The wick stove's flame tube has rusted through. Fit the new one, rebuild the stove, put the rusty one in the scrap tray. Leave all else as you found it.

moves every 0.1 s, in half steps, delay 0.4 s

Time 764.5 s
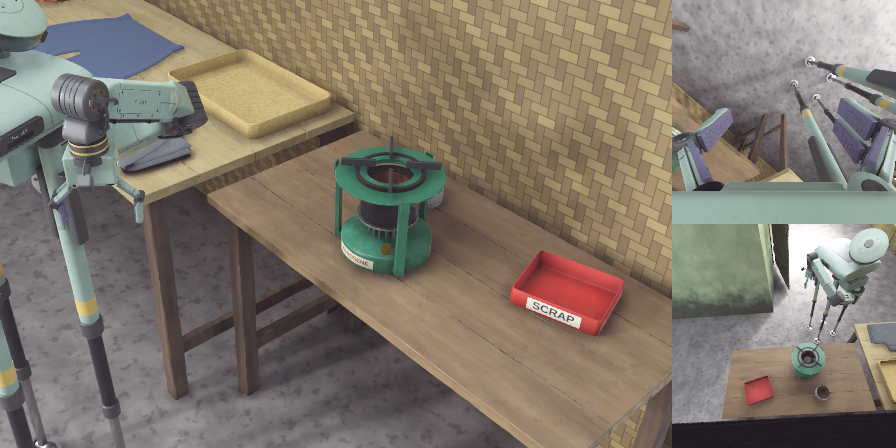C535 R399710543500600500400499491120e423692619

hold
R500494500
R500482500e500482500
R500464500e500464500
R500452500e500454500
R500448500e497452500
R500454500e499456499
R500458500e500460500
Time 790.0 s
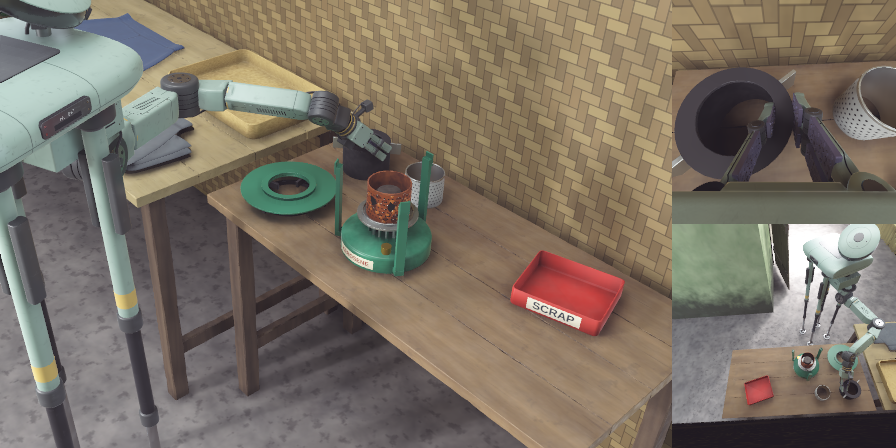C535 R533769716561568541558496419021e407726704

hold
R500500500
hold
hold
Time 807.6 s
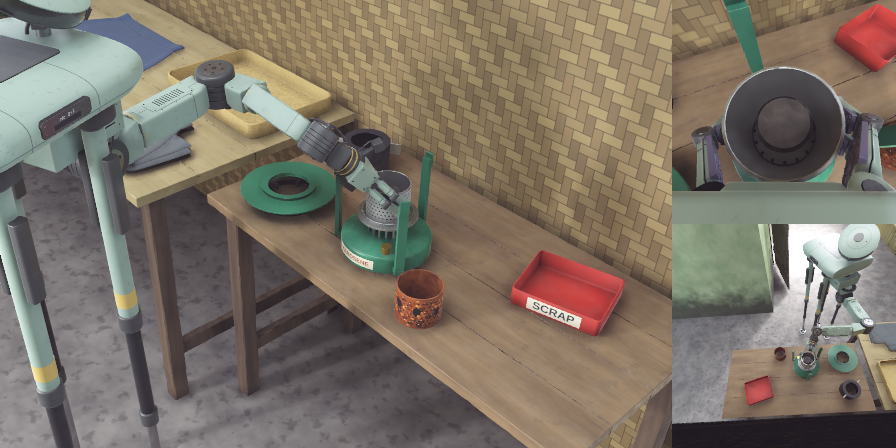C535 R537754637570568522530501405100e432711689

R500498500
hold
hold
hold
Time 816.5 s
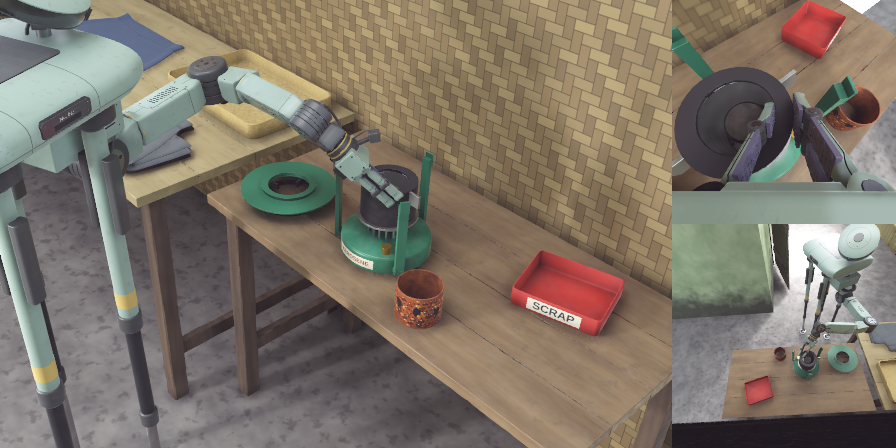C535 R534743623572569495497495400023e429710691

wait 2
R500486500500500500506
R499468501
R496442504500498500500
R487422513500496500540
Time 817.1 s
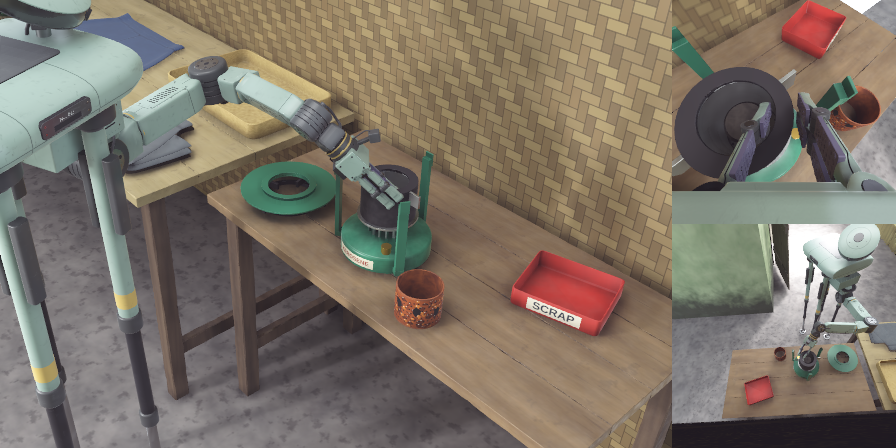C535 R534743623572569495497496400033e429710691

R466420528501490501540
R444434548501486501540
R431460561500482503540
R424480568501478504500
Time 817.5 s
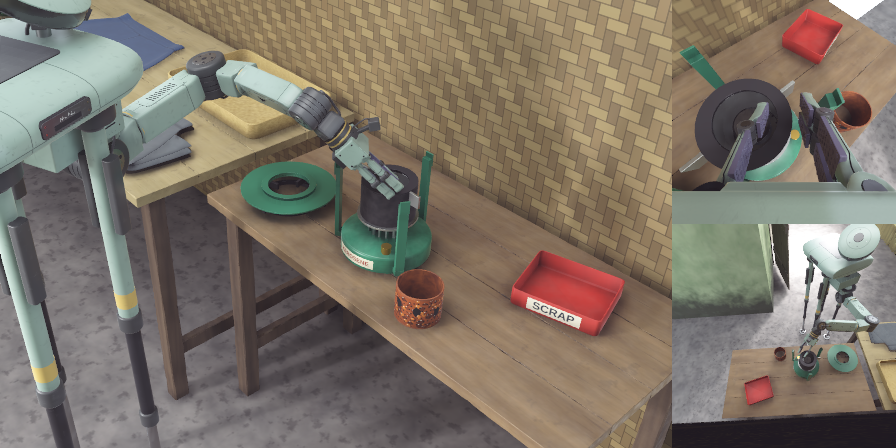C535 R534734623572569495498495400040e428706691

R421494571503478503500
R417504573503478503500
R420516570501478504500
R421524571501476504500
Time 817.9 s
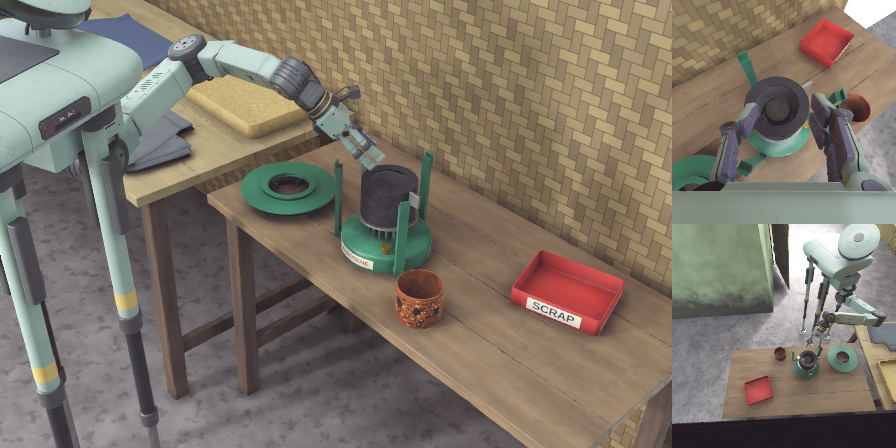C535 R521722634571570504510496401071e418698695

R425540567500478503500
R430556563500480503500
R439572553501484504500
R451586544503486503500
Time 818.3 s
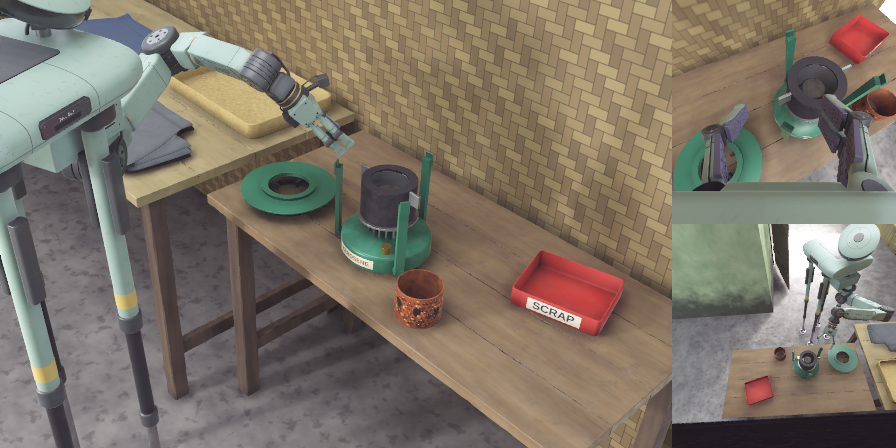C535 R503723649568571517526498403089e402696702

R463594531501488501500
R472600523500492503500
R483602514500496503500
R490600507500498500500
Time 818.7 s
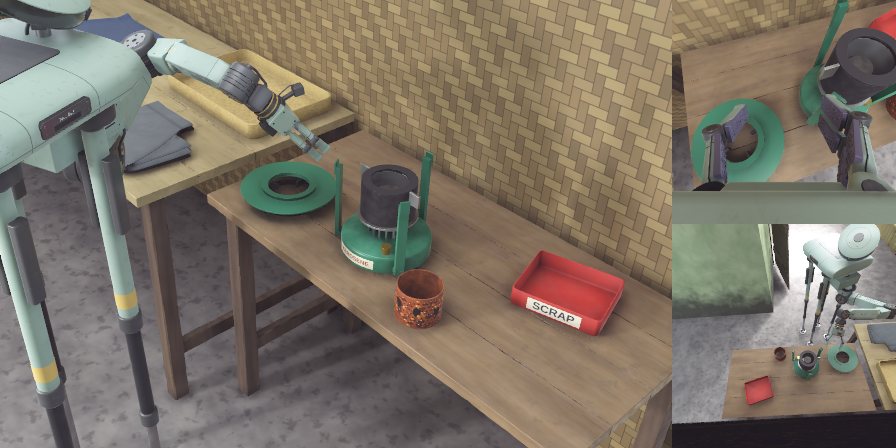C535 R489736662564572526539499408089e386701707

R494578503500498500500
R497554500
R500530500
R500512500
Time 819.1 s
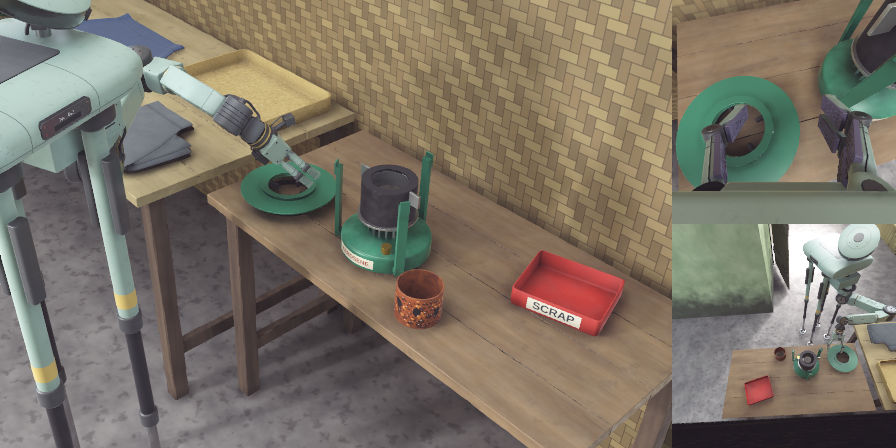C535 R484758667562572530543500410089e380712710

hold
hold
hold
R500514500
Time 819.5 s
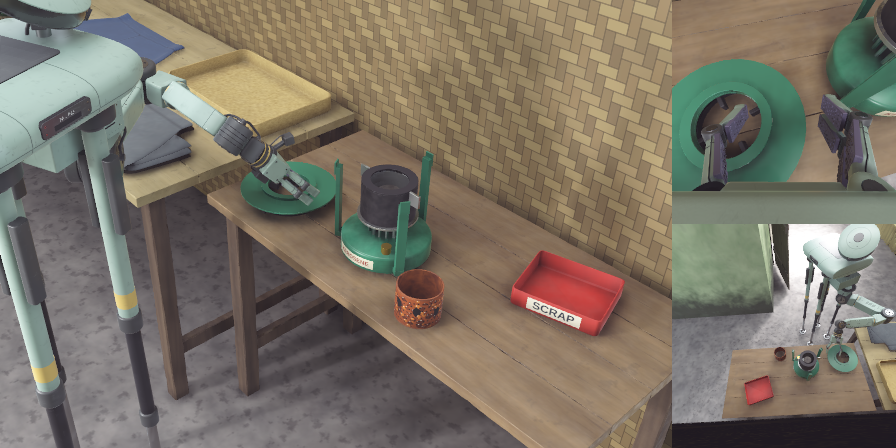C535 R484768667562572530544500410089e380719710

R499530501
R499544501
R499550501500500500473
R500538500
R500520500
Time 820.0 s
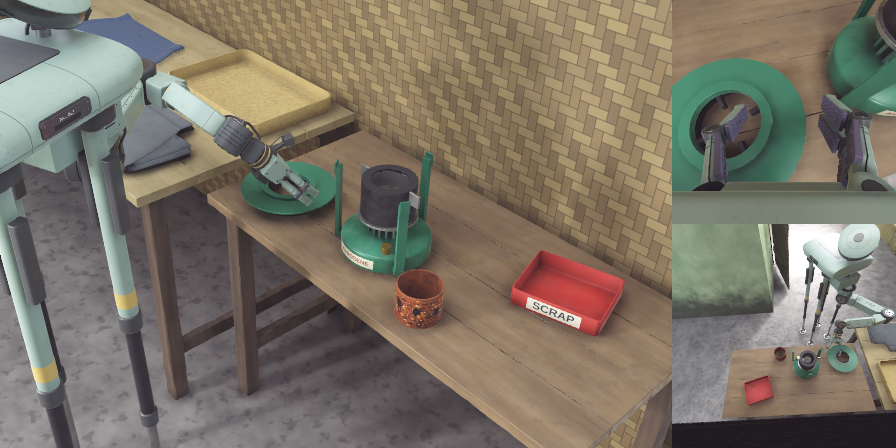C535 R484770667562572530544500410089e380720710

hold
R500502500
hold
hold
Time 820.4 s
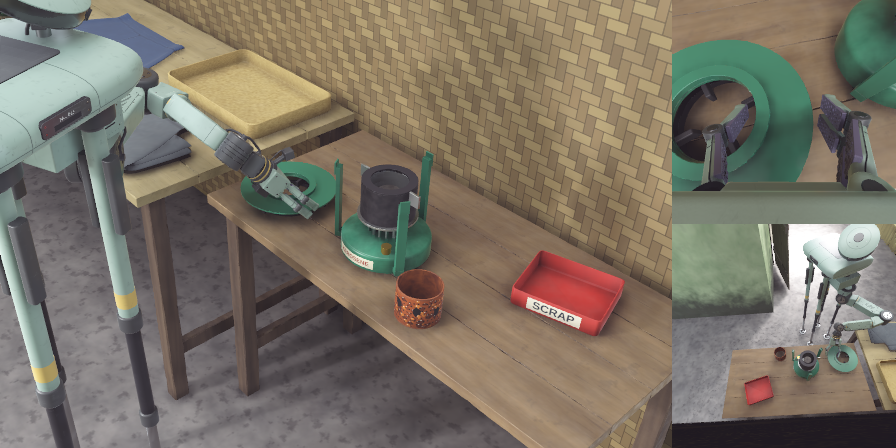C535 R484779667562573530544500410086e380726710

hold
hold
R500486500e503482500
R500468500
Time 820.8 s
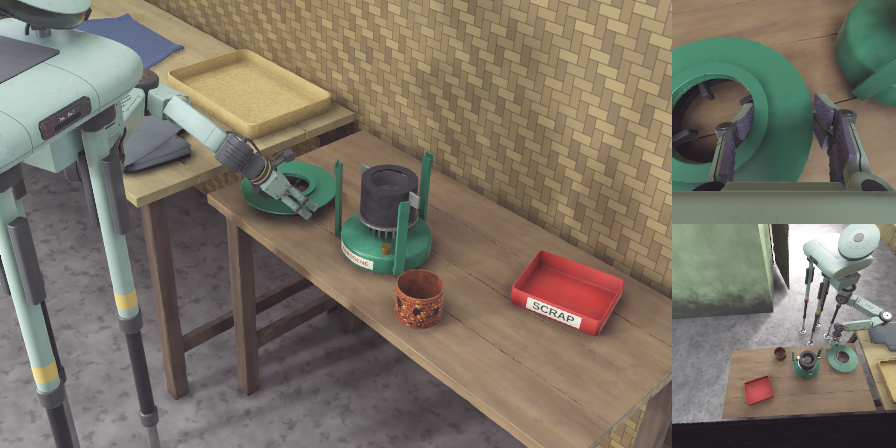C535 R484779667562572530544500410072e380727710

R501438499
R503410497503502500500
R504396493
R508392491503504500500e508434494
